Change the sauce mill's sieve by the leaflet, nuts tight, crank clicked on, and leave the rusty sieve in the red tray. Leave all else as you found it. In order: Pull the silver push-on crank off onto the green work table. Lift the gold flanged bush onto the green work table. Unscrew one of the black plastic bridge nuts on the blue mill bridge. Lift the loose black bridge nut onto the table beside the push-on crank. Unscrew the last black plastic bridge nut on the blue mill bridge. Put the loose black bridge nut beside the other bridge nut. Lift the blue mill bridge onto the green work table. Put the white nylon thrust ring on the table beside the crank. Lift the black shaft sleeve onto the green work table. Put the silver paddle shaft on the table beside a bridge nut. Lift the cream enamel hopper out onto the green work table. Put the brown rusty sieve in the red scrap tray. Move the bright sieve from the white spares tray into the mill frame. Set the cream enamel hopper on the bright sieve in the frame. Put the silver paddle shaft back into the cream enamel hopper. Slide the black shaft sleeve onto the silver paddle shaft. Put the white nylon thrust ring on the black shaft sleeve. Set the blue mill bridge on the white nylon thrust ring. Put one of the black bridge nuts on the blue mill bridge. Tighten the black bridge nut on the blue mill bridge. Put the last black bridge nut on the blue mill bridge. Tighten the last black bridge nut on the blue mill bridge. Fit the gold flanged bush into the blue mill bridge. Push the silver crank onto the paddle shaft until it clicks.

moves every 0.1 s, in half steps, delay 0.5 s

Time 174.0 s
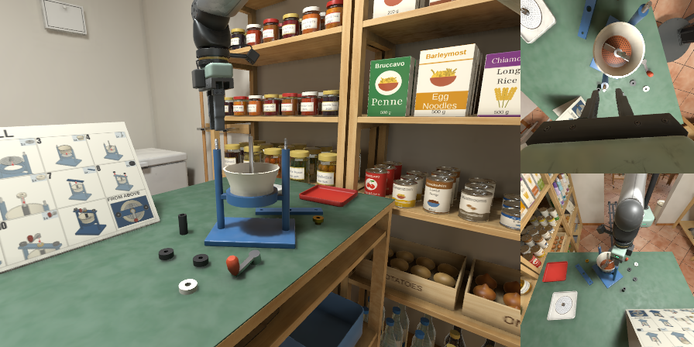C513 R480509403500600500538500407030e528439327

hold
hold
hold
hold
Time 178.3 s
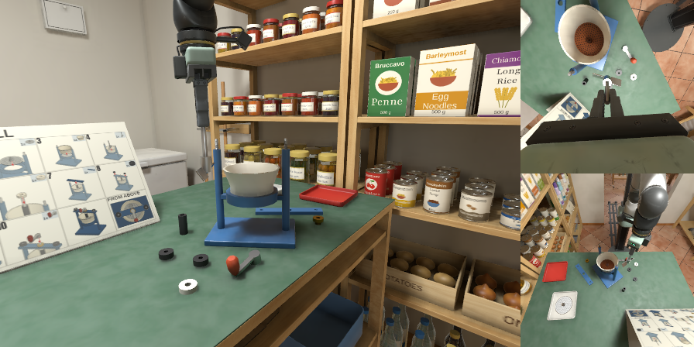C513 R466511382501600500530500405009e523433317

R437574514500498500500
R444574521
R462562522
R480546519502498501500
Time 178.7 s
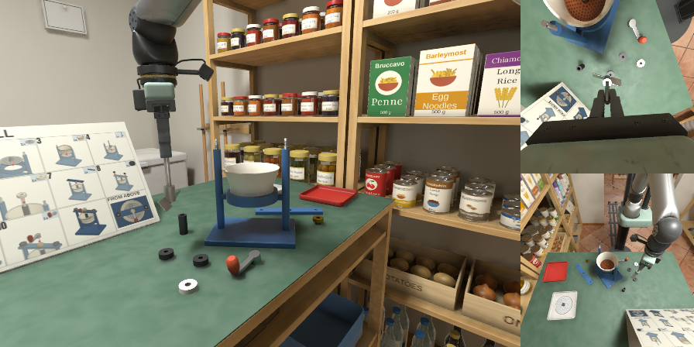C513 R448526380500600499532499405009e511445322

R492530509
R496518502
R500508500
hold
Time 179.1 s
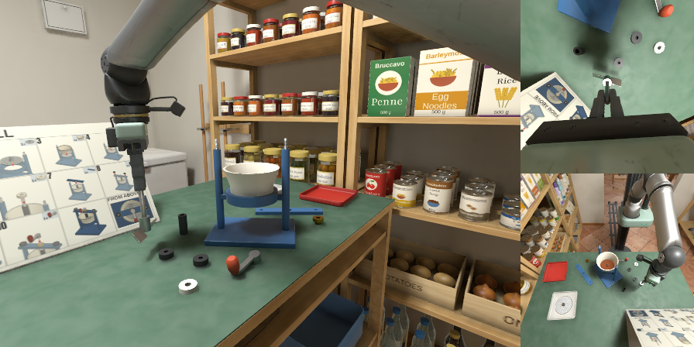C513 R435543383501600499533499406009e500462328

hold
R502502501500500500521
hold
hold
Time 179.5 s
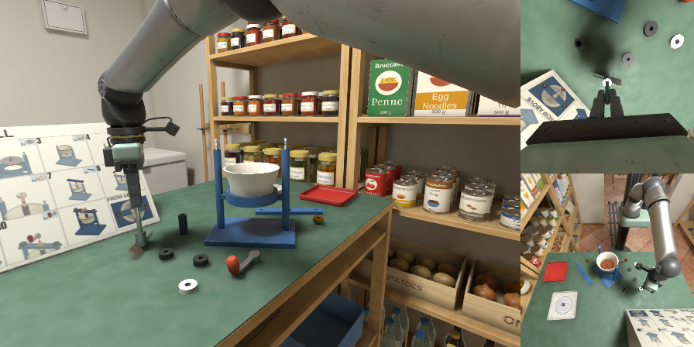C513 R433549385501600500534500406009e499465329

hold
hold
hold
R498486499
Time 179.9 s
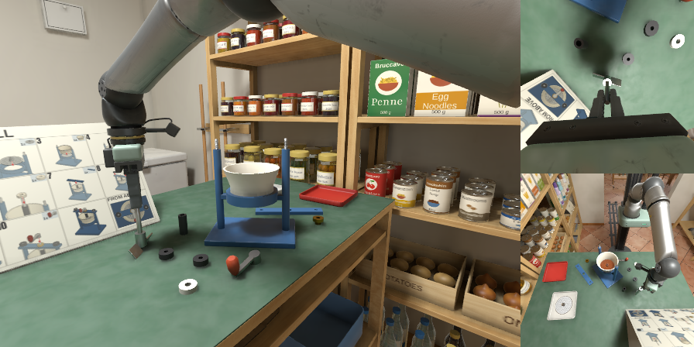C513 R433549385500600500534500406024e499465329

R500472500
R502456501
R509444500502500501497
R532442500503500502500
R562452501508498502500
R584460502511498504500
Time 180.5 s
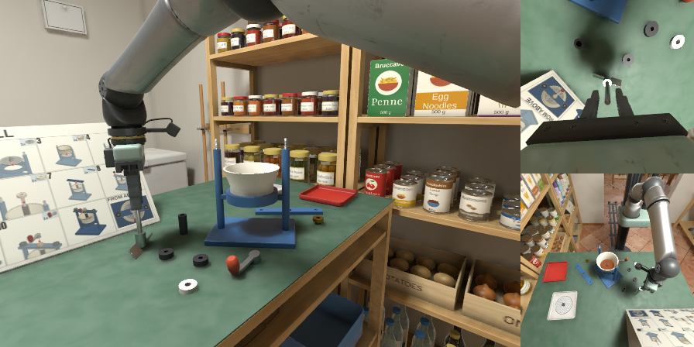C513 R433547385500600500534500406030e499464328

R594466501513498505500
R601472500513498505500
R603476501513496505500
R602480503516496504500
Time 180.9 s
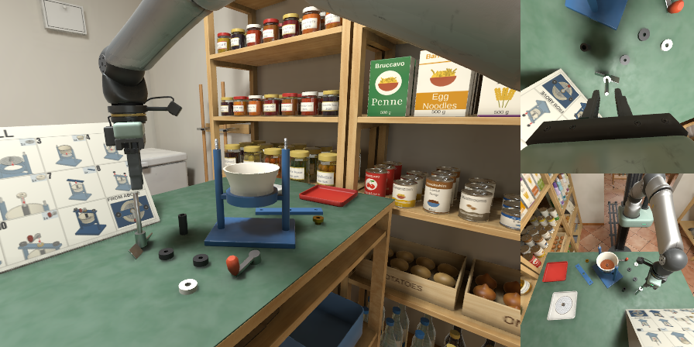C513 R436537385500600501534502406027e503457327

R602484503516498504500
R601488500513498505500
R603492501513496505500
R597500500511498504500
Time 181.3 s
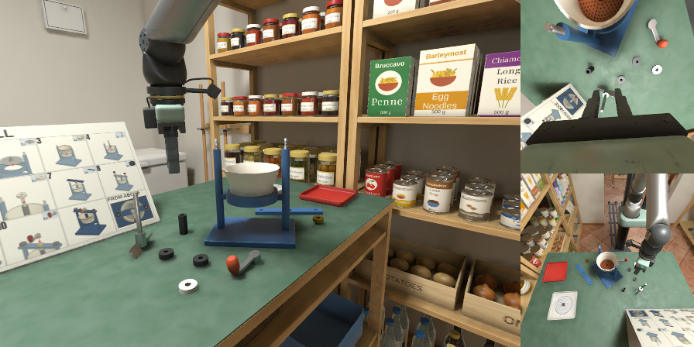C513 R460529386495599513536514408027e523434317

R585508500510498503500
R560514500506498501500
R535514499503500502500
R513510501
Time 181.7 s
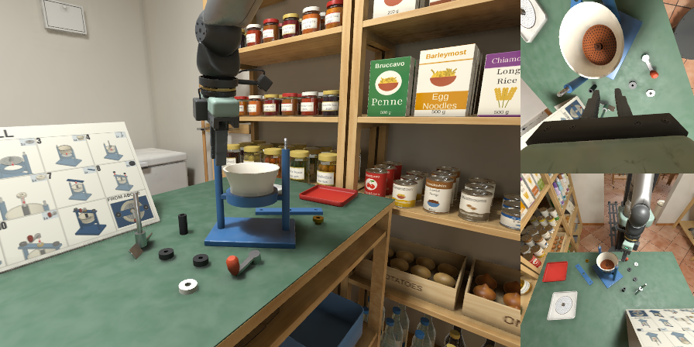C513 R480526386491597523537525410027e533425310

hold
hold
hold
hold
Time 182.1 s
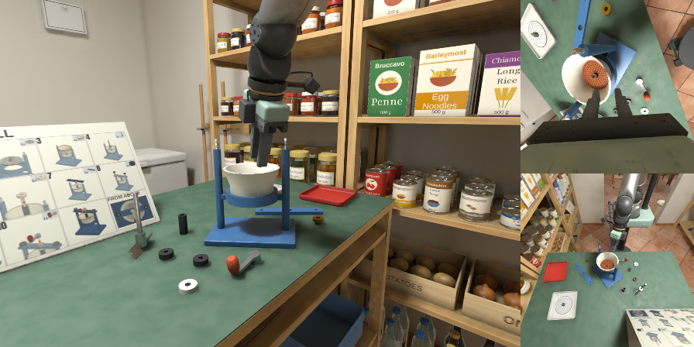C513 R499527386487594530538533413027e543420304

hold
hold
R498510503
R496520507
R494534510
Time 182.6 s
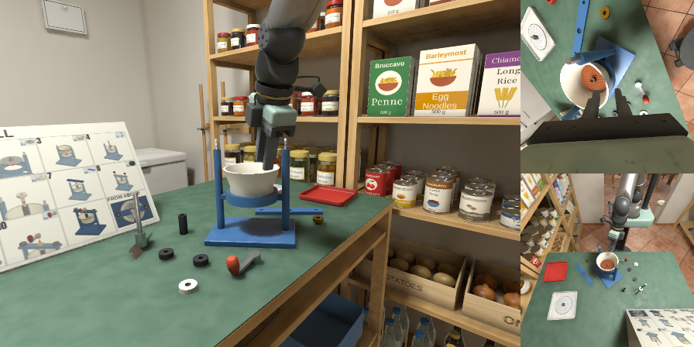C513 R500528386487594530537533413027e543420304

R495542513
R496536511
R499522506
R499508502
hold
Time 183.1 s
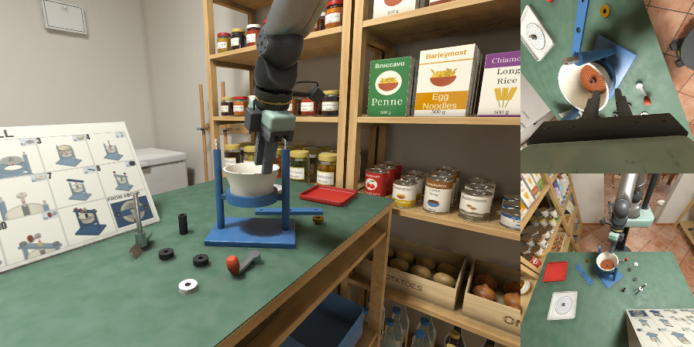C513 R499532388487594530537533413027e542422307

R500500500500500500473
R500500500
hold
hold
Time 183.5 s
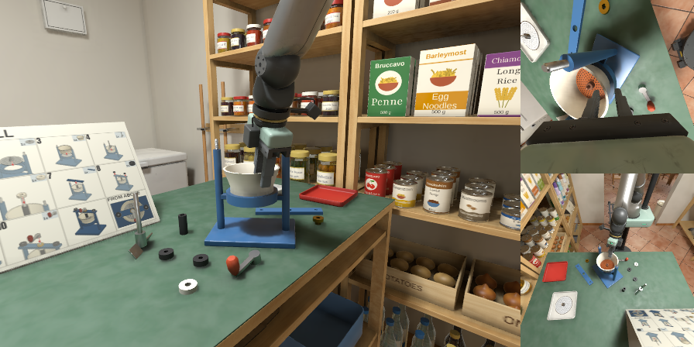C513 R499538389487594530537533413027e540424311

hold
hold
R500486500
R500470500
